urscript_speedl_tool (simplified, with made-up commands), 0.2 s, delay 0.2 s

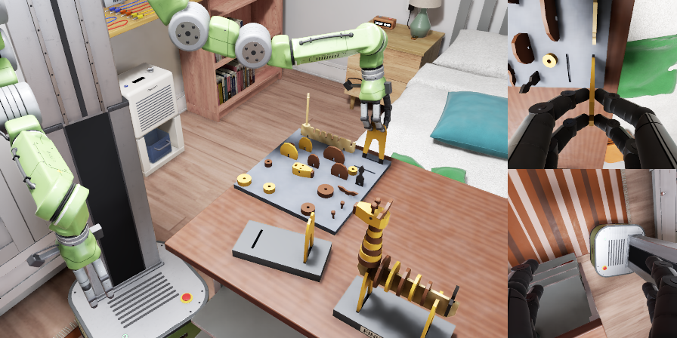R -385 766 624, -14 97 18, -61 -23 76, 126, tips 18 -74 147, 18 74 147, -18 74 147, -18 -74 147. L 342 712 1100, 19 97 -15, 60 0 80, 3, tips 18 9 147, 18 -10 148, -18 -10 147, -18 9 147. Base. Camera 855, -2 62 79, 100 3 0

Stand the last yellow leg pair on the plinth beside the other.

right: speedl(in_tool([0.000, 0.000, 0.000, 0.00, 0.00, 0.00]), a=5)
right: rq_move(0)
right: set_thumb([0.000, 0.000, 0.000])
right: set_index([0.000, 0.000, 0.000])
right: set_middle([0.000, 0.000, 0.000])
right: set_ring([0.000, 0.000, 0.000])
left: speedl(in_tool([0.006, -0.128, -0.095, -0.05, 0.09, -0.48]), a=5)
left: rq_move(255)
left: set_thumb([0.000, -0.010, -0.005])
left: set_index([0.000, 0.011, -0.007])
left: set_middle([0.000, 0.011, -0.004])
left: set_ring([0.000, -0.011, -0.007])
set_base([0.000, 0.000, 0.00])
